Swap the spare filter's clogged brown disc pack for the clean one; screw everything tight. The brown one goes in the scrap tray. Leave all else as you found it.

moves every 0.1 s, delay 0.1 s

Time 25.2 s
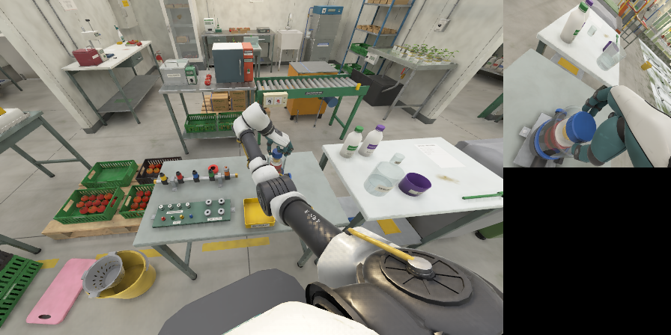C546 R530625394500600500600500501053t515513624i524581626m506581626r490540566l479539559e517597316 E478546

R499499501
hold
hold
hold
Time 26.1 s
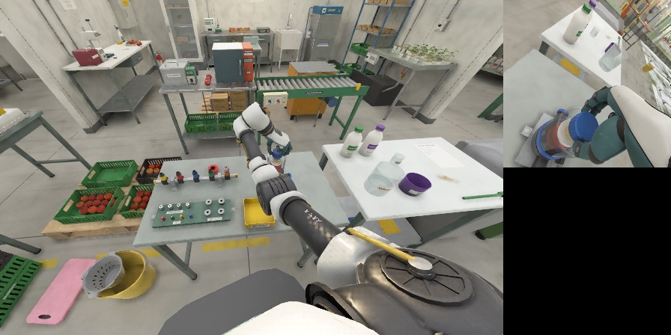C546 R529625394500600500600500503044t515517624i524576626m506576626r490540566l479539559e516597317 E478546

R499498498500497500500t501511499i499494499m500494498r500500499l500500499
R499498499500489500500t501523495i499490497m500490496r500500497l501500497
R499498499500479500500t502530492i498486496m500487495
R499498499501463500500i499486497m500487496r500500497l501501497
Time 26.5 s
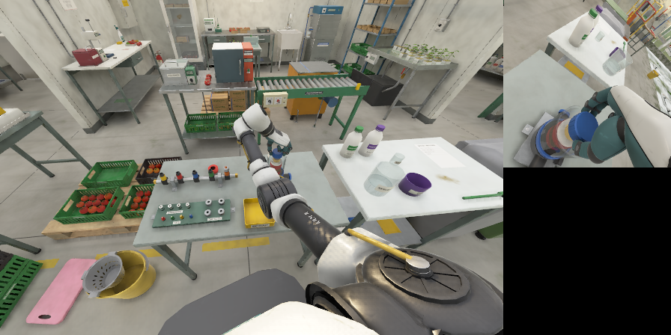C546 R529625394500600499599500514041t515518624i524575625m506574625r490540564l479539557e517599315 E478546

R500497499501450500500t501529492i499484497m500485496r500500497l501500498
R500497499500443500500t501528492l500500498
R500497499500442500500r500500497l500500498
R499498499500442500500
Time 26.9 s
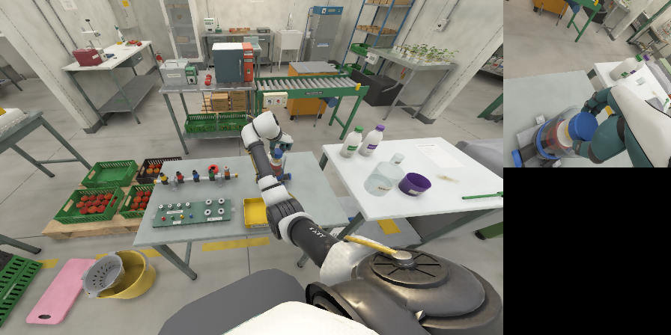C546 R529625395500600499567501574040t516519624i524574625m506574625r490540561l479539555e524611307 E478546

R499498499501441500500t501529492i498485497m500486496r500501497l500501498
R499498499500441500500
R499498498500441500500
R499498498500441501500r499501498l500501499
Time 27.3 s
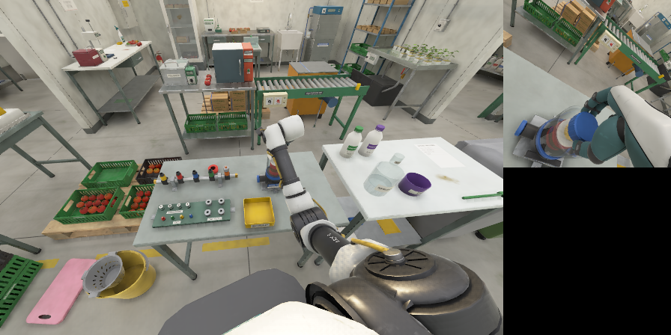C546 R529625395501600500491500600040t515518624i524574625m506573625r490541558l479540552e541617303 E478546

R499498498499441501500
R499498498499442501500
R499498498499444501500r500502499l500501499
R500498498500446501500
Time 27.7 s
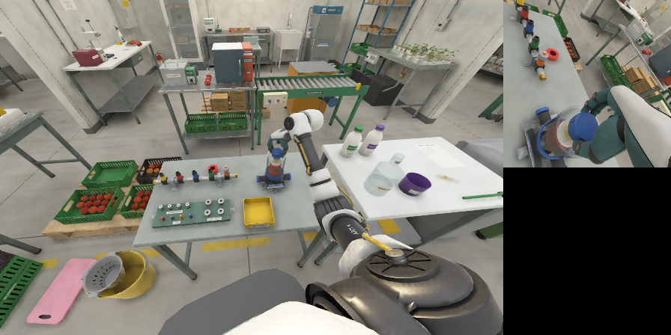C546 R529625394500600500421500562040t515518624i524574625m506574625r490542556l478541551e558609308 E478546

R500498499500448500500
R500498499500454500500
R499498498500463500500
R500498498500470500500
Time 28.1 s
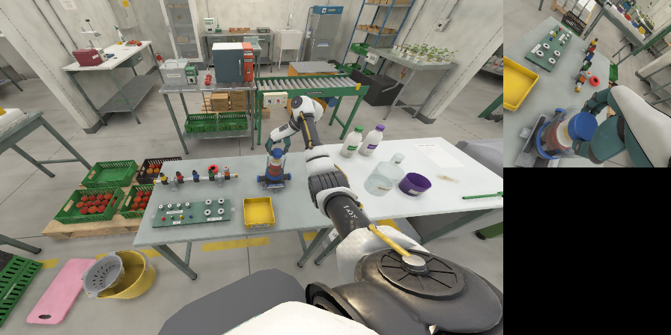C546 R529625395500600500400500498040t516518624i524574626m507573625r490543556l478542551e553595320 E478546

R500498498500473499500
R500497498500477499500
R499497498500486500500
hold
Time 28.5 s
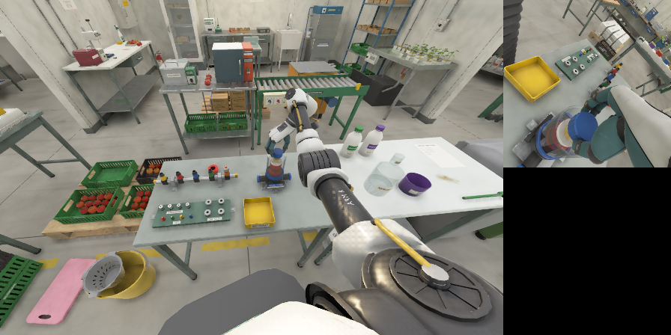C546 R529625394500600500407500464040t516519624i524574626m507574626r490543556l478542551e544582328 E478546

hold
hold
R500498498500501499500t499518496i499491498m500492497
R500498498500503499500t500503500i500498500m500498500
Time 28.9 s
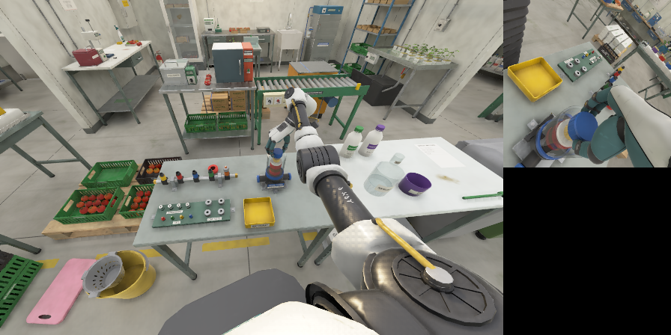C546 R529625394500600500407499463040t516519624i524574626m507574626r490543556l478542551e543579329 E478546

R500498498500510500500t500498500i500502500m500502500
R500498498500519500500t500496500i500504500m500503500
R500498498500528500500t500494500i499506500m500506500r500499501l500499501
R500499497500535500500t500496500i499505500m500505500r500499502l501497503
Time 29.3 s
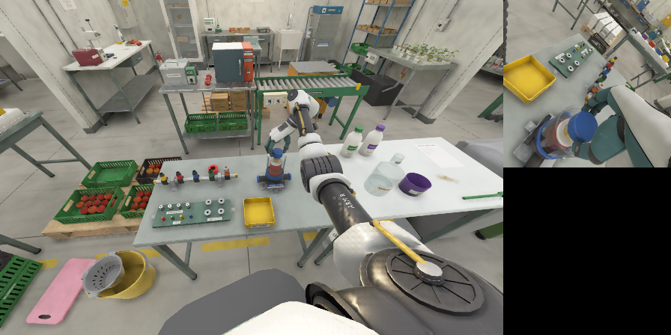C546 R529625395500600500402500480047t516515624i524578626m507577626r490543556l478542551e546585326 E478546

R499499497500540500500i500502500r500498506l501497504
R498498497500546500500t500501500m499501500r500499504l501499505
R498497498501553500500i500499500r500499507l500500504
R499498498501556500500m500499500l500500502
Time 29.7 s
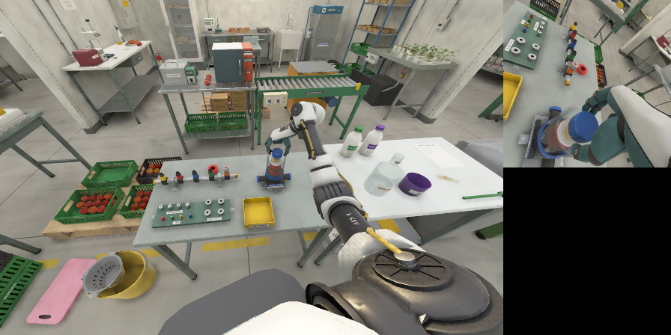C546 R529625394501600499408501539053t516513624i524581626m506581626r490541561l479539556e557601315 E478546

R498498499500558500500r500499503l500500502
R498498499500558501500r500500502
R498498499500558500500l500500502
R499499499500558499500
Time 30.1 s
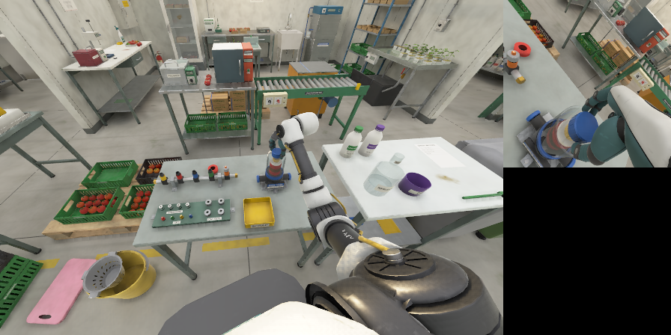C546 R529625394499600500465500594052t516513624i524580626m507580626r490540566l478539558e554613305 E478546

R499498499500559499500l501500501
R499498499500559499500
R499499499499560499500
R498499499499559499500
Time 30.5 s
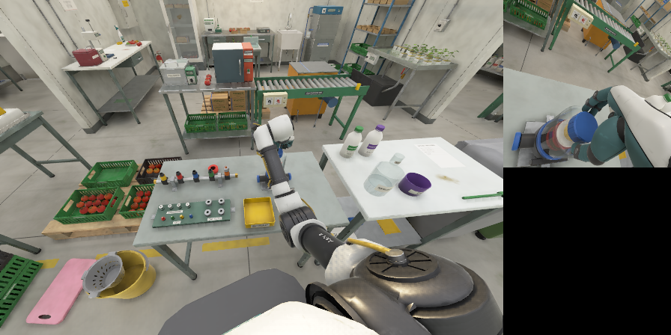C546 R530625395499600501545500589052t516513624i524580626m507580626r490541566l479539559e533616303 E478546

R498498499499559499500
R498498498499557499500
R499497498499556499500
R499497498500541499500
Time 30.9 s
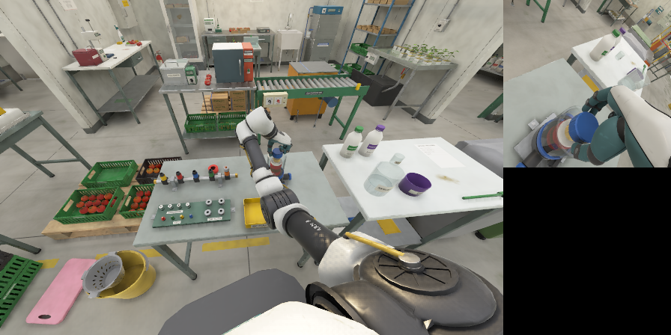C546 R529625394500600500596500528052t516513624i524580626m507580626r490541566l479539559e520605311 E478546

R500496498500520499500
R500498497500506500500
hold
hold
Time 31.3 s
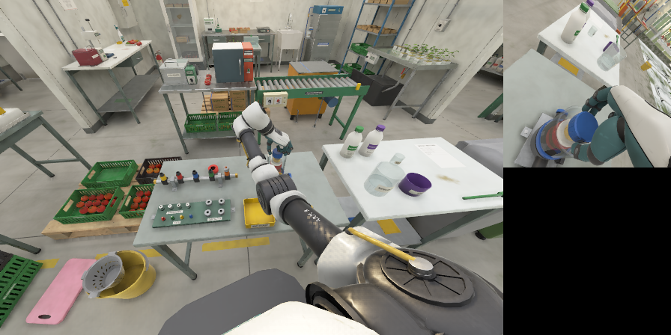C546 R529625394500600500600500501052t516513624i524580626m507580626r490541566l479539559e517596317 E478546

hold
Rt499501500i500498500m500498500
R499498499500499500500t499505500i500495500m500494500
R499498499500498500500i500495500
R499498499500498500500t500505500i500494500m500494500
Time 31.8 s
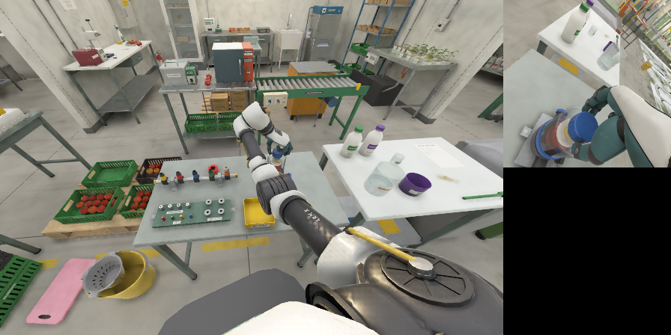C546 R529625394500600500600500501048t515515624i524578626m507578626r490541566l479539559e517596317 E478546

R499498498500498500500t500499500i500497500m500499500
R499498498500498500500t501510499i499494499m500494498r500500499l500500499
R499499499500496500500t502521496i499490498m499490497r500500497l500500497
R499498499501489500500t502530492i498485496m499486495
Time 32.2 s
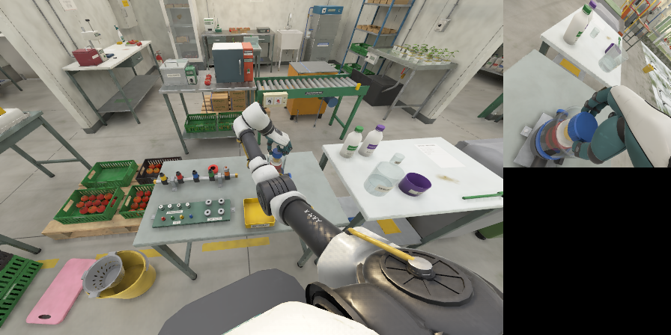C546 R529625394500600499600500504043t515517625i524575626m507575626r490541566l479539559e516597316 E478546

R499498498501479500500t502528492r500500497
R499498499500463500500t502529492i499484496m500485495r500500497l501501498
R500498499500449500500t501528492l501501498
R500498499500442500500r500500497l501501498
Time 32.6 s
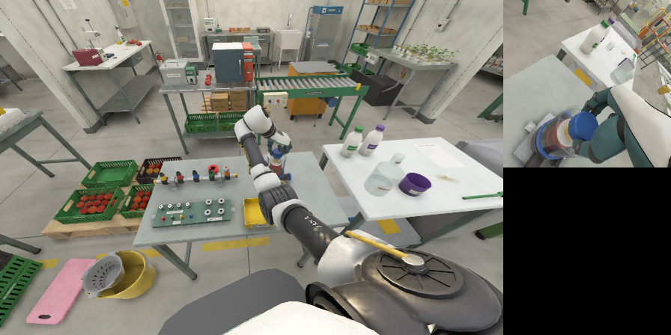C546 R529625394500600500595500532040t516519624i523575625m505574625r490540562l479540556e519604312 E478546

R500498499500441500500r500500497l500500498
R499498499500441500500
R499498499500441500500t500529492r500501497l500500498
R499498499500442500500
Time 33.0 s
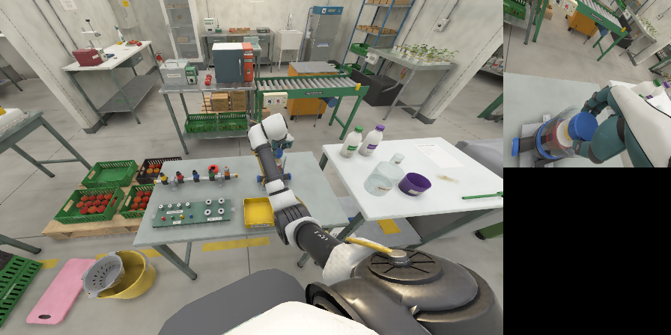C546 R529625395500600499541500591040t516519624i524574625m506573625r490540559l479540553e531615304 E478546

R499498499500441500500
R499498498500441501500i498485497r499501499l500501499
R499498498500441501500
R499498499500442501500
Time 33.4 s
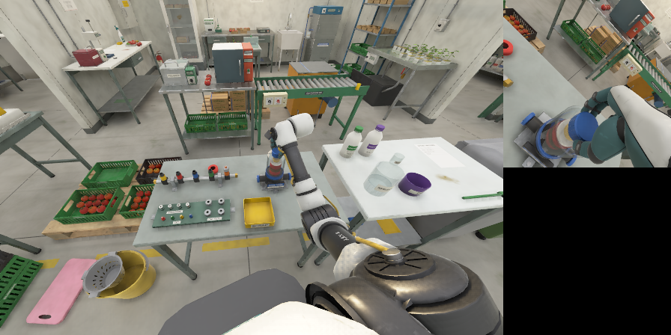C546 R529625395501600500461501592040t515519624i524574625m506574625r490541557l479541552e552614304 E478546

R500498499499444501500r500501499
R500498499499446501500
R500498499500448500500
R500498499500455500500
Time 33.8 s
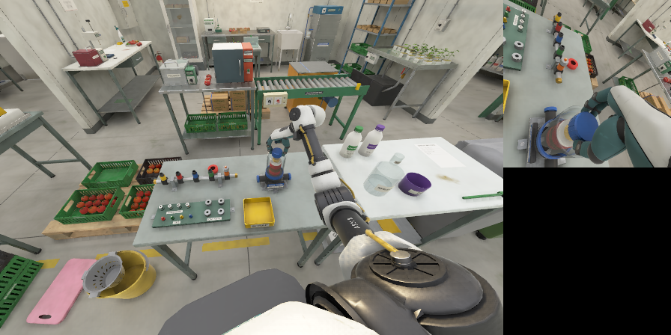C546 R529625395500600500407500537040t515519624i524574625m506573625r490542556l478541551e557602314 E478546

R500498499500463500500
R500498498499470500500
R500498498500472500500
R499498498500477500500
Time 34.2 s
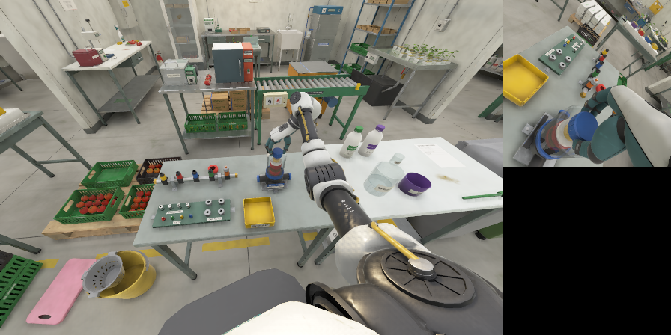C546 R529624395500600500401500483040t516519624i524574625m506573625r490543556l478541551e549589324 E478546

R499498498500487499500
R499498498499495499500
Rt498529492m500486496
hold
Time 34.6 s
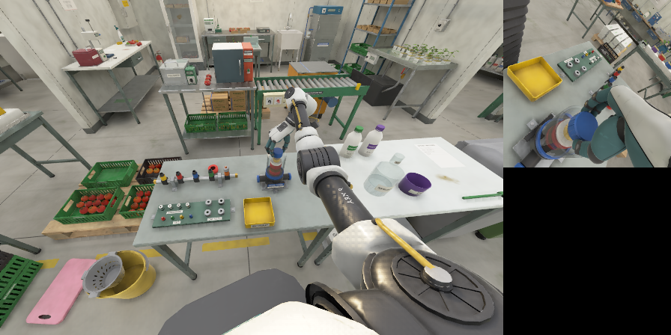C546 R529624395500600500407500462040t516519624i524574625m506573625r490543556l478541551e543579329 E478546

Rt498525493i498486497m500488496
R499498498500501499500t499510498i499494499m500495499
R499498498500502499500t501499500i500501500m500501500
R500498498500509500500t501497500i500503500m500503500
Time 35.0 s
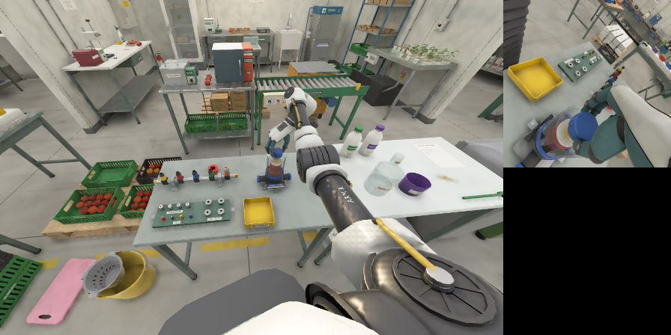C546 R529624395500600500407500463040t515519624i524574625m506574625r490543556l478541551e543579329 E478546

R500498498500517500500t500496500i500505500m500504500
R500499498500527499500t500494500i500506500m500506500r500499502l500499502
R500499497500535499500t499496500i500503500m500504500r500498506l500498505
R500498497500539500500t499499500l500499504
